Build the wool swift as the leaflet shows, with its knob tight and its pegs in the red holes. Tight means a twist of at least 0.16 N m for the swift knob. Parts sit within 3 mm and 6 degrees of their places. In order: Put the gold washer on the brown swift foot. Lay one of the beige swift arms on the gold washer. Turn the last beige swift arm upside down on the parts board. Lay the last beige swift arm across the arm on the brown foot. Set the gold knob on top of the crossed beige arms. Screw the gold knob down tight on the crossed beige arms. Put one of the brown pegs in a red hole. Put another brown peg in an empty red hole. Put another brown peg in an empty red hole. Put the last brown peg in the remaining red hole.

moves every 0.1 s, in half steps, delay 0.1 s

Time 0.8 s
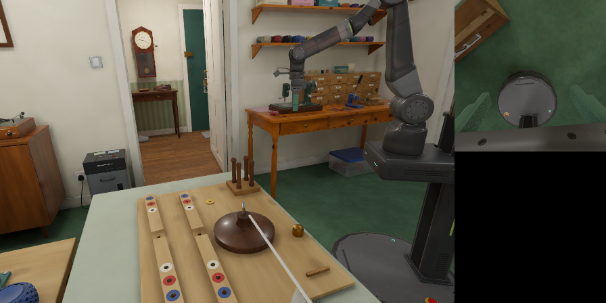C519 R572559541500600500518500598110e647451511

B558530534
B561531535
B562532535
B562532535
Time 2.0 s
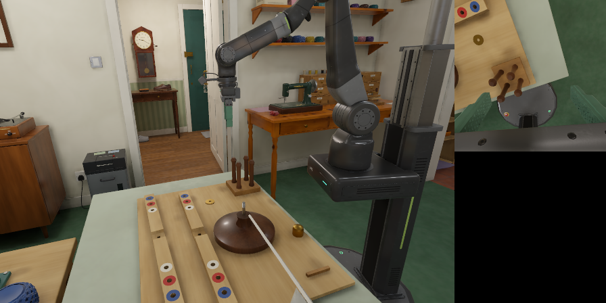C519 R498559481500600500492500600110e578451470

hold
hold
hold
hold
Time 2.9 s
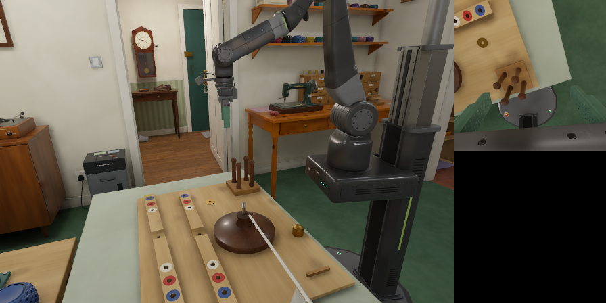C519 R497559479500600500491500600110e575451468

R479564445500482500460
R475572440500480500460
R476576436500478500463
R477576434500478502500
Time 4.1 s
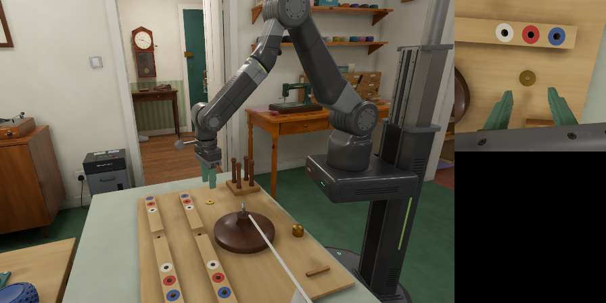C519 R482604442500600500452500587047e541473447

hold
hold
R502498502500498500500
hold
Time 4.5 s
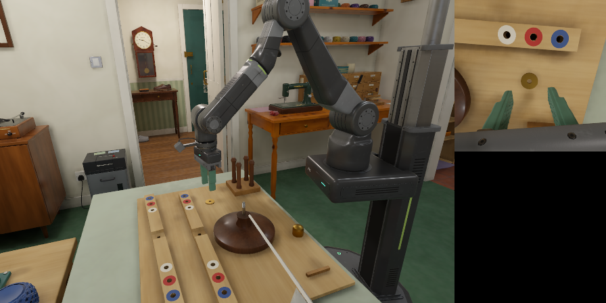C519 R482604442500600500451500587047e541474446

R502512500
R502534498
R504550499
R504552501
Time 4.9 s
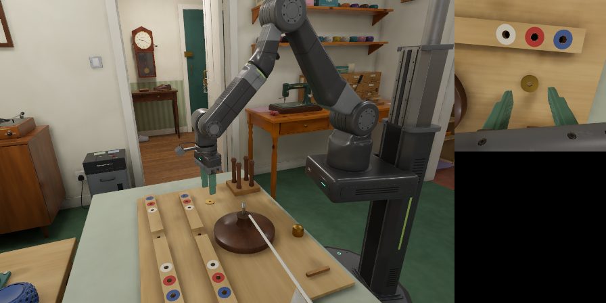C519 R482609442500600500451500587047e539476445

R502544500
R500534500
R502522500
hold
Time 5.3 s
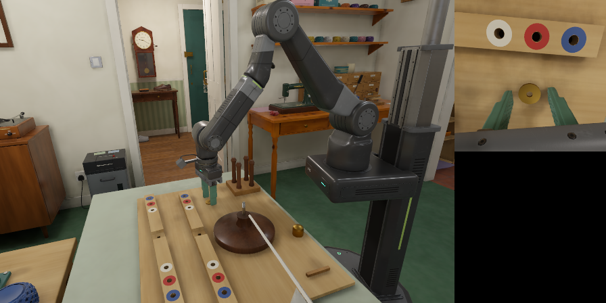C519 R482618442500600500451500587047e533481443

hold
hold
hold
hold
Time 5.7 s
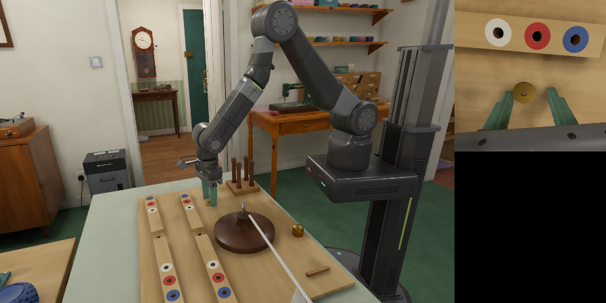C519 R482618442500600500451500587047e533482443

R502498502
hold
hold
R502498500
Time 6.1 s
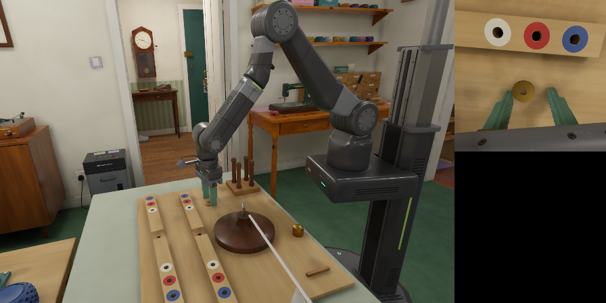C519 R482618442500600500451500587047e533482443

hold
hold
R502482500
R500466498
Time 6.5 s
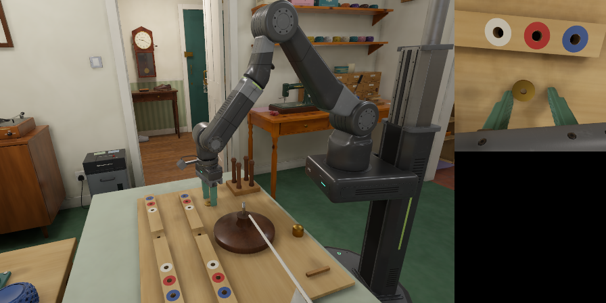C519 R482618442500600500451500587047e533482443

R500462490
R499470484
R498482487
hold
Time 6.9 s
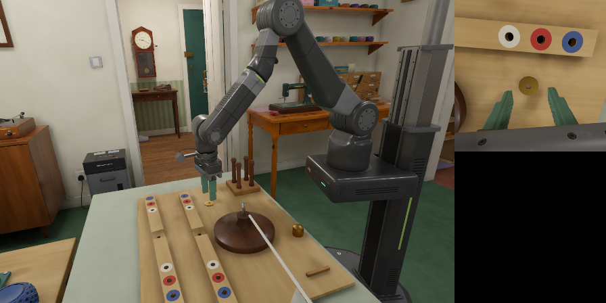C519 R482611439500600500451500587047e537478443

R502498500
hold
R502502500
R500518500
R500532500
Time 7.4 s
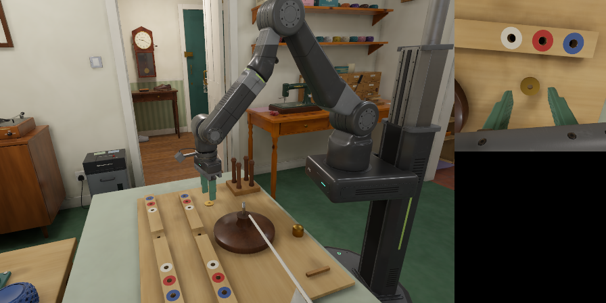C519 R482611439500600500451500587047e537478443

R502534500
R502526500498500500500
R502514500
hold
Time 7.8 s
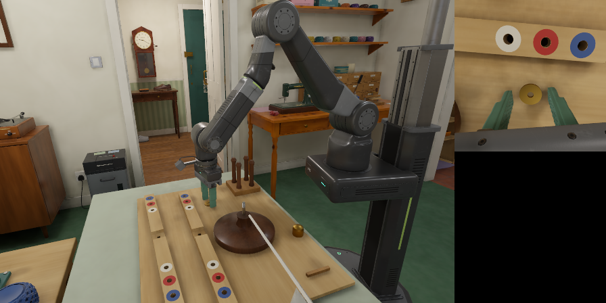C519 R482618439500600500451501587047e533482441

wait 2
R502498502500500500460
R502498502500500500460
R502498500500500500460
hold
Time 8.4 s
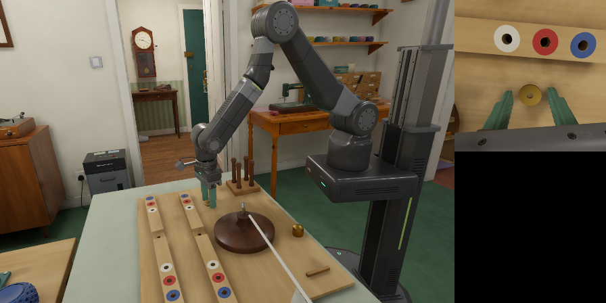C519 R482618439501600500451501587039e533483442

R500498500500500500471
hold
R502484500500498500500
R504456501500494500500
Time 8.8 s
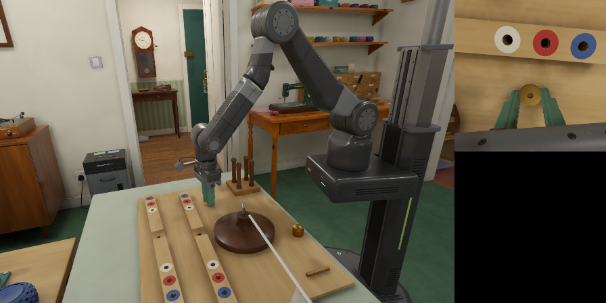C519 R481618439501600500451501587028e533483441

R510434492500486500500
R519428475500476500500
R529436457500468500500
R540446445500464500500
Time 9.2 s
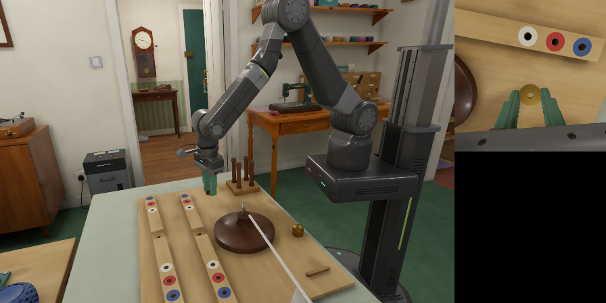C519 R484605435500600500440500580028e540475442

R546458436500464500500
R548466432500466500500
R549472430500466500500
R547474430498464500500
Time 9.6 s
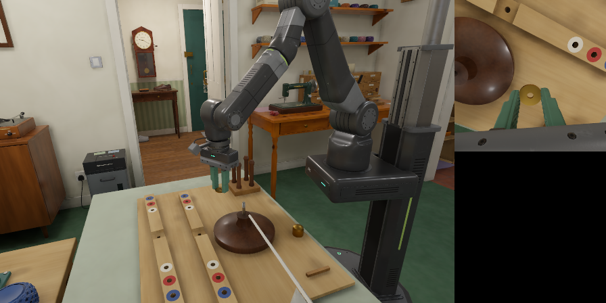C519 R493597421500600500421500561028e551469438

R549476430498464500500
R549476430500466500500
R548478434500468500500
R543478439500470500500
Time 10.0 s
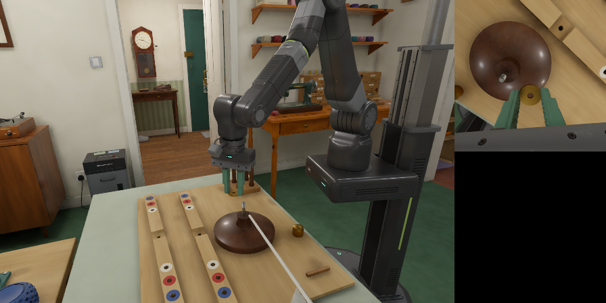C519 R503592406500600501408500539028e560465432

R531484457498478498500
R516492481
R504498499498498500500
hold
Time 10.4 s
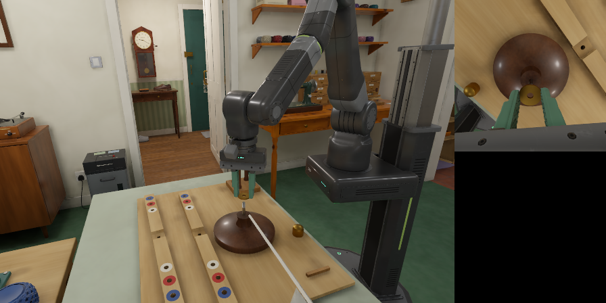C519 R509589398501600500404501527028e565464429

hold
R500512502
R500526502502500502500
R500528502
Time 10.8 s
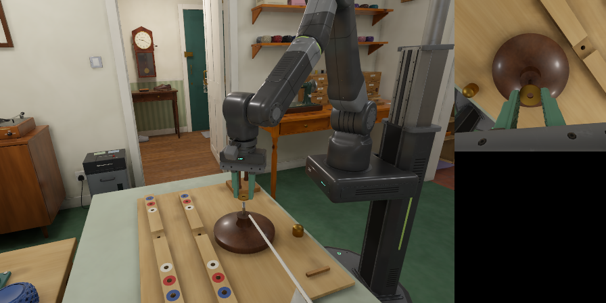C519 R508591399500600500404500527028e564464429

R502518502
R502508502
hold
hold
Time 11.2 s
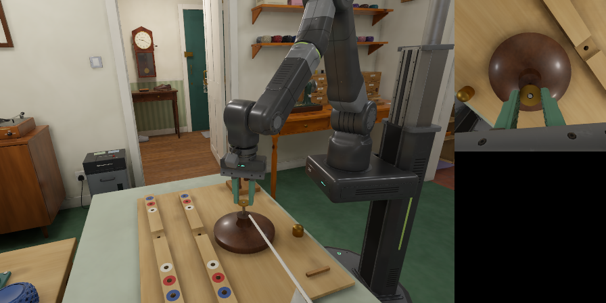C519 R508595399500600501404499527028e563466427

hold
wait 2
R502518502
R502538502
R500542502
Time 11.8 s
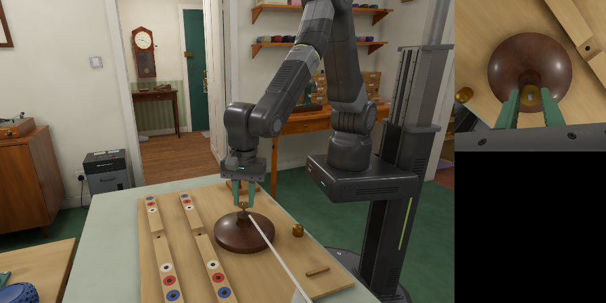C519 R508598399500600501404499527028e562467426

R502530502500500500515
R502516502
hold
hold
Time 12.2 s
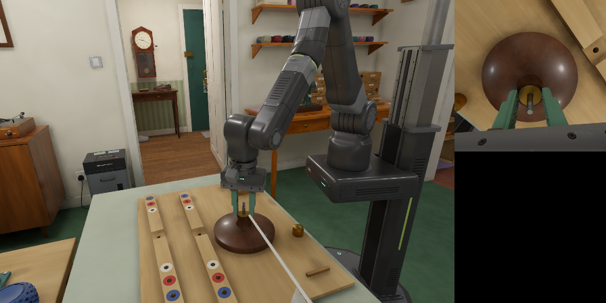C519 R508604399500600501404500527042e559471423

hold
hold
R502464502498498500500
R494434501498496500510
R462430498500486500500
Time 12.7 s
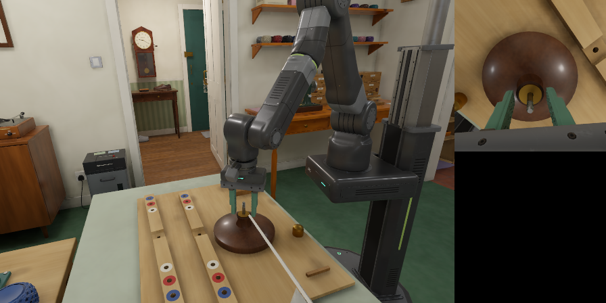C519 R508601399500600500403500526043e560469424

R424450495502474500500
R398474492500470500500
R389490492500468500500
R389498492500468500500
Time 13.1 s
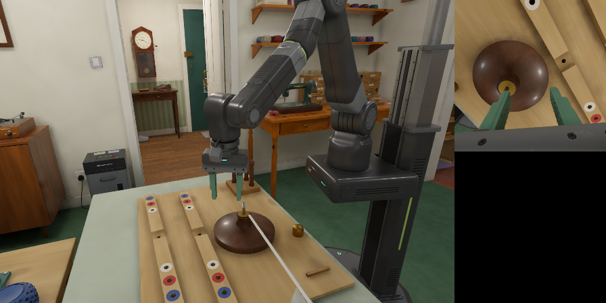C519 R494590397500600500401500511053e557470427

R389498492500470500500
R389502492500470502500
R391508492500468502500
R398526492500468502500
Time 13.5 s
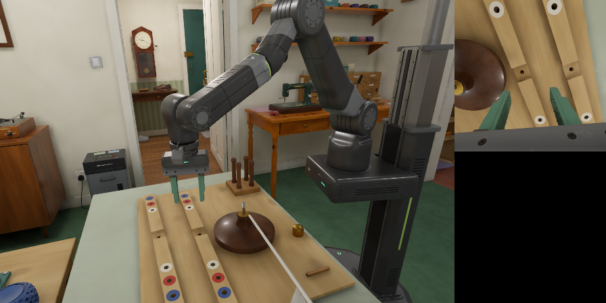C519 R470590395500600501401500488053e542482425

R407546494498470502500
R440562496498476502500
R471566500500482502500
R494542501
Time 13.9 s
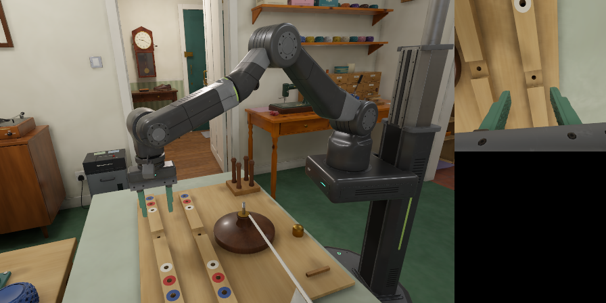C519 R452597394500600500405500468053e529499422

R500514500
hold
R502498500500500500500
hold
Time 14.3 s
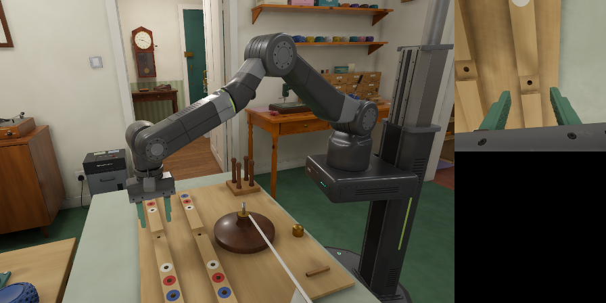C519 R450605393500600500407500463053e528502421

R502498502
hold
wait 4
R504516503
R504536503498500500500
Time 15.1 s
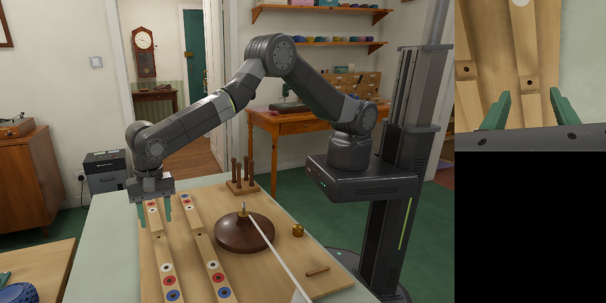C519 R450605393500600500407500463053e527503421

R504548501
R502546500
R502538500
R502528502
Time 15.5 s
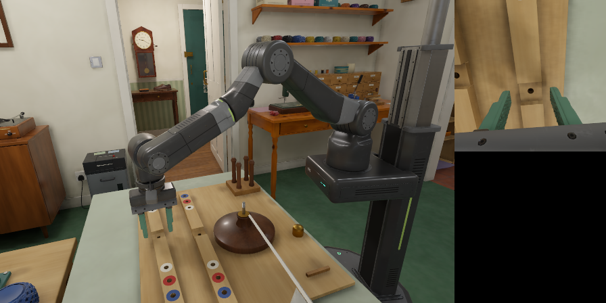C519 R450614393500600500407500463053e525507420

hold
R502502502
hold
hold
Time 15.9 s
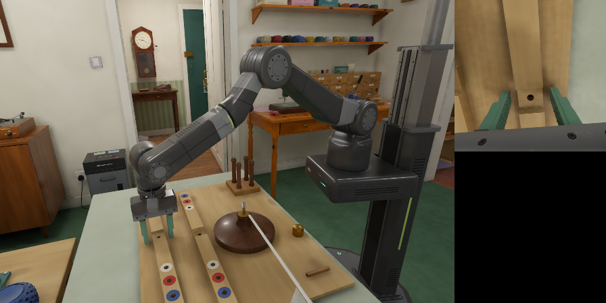C519 R450618393500600500407500463053e525509419

R502498502500500500460
R502498502500500500460
R502498502500500500460
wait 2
R502498500500500500463
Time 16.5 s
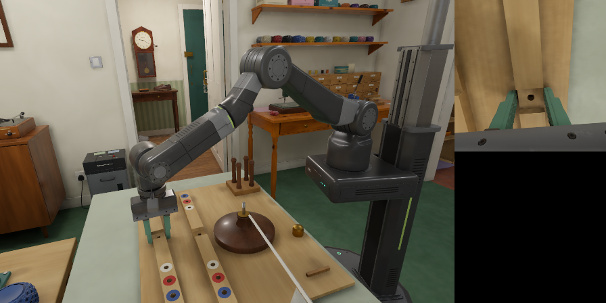C519 R450618393500600500407500463033e524509419

R502492500
R502464500
R504432503
R516408503
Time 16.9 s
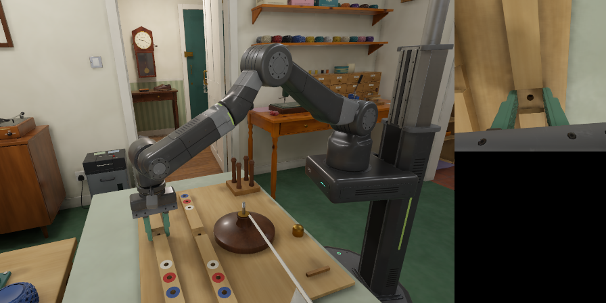C519 R450614393500600500407500463033e525508420

R536404505
R566420507500502500500
R590444510
R604466511500502500500
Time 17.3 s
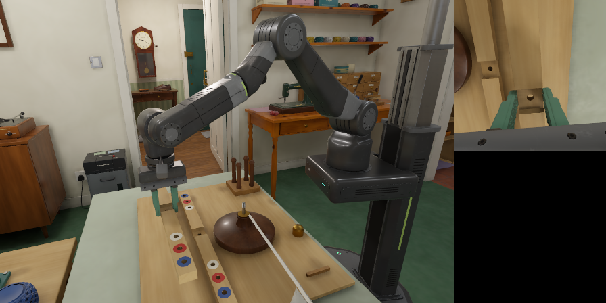C519 R460597394500600500407500464033e534493423

R608478510500502500500
R610484510
R612486512500502498500
R612486512
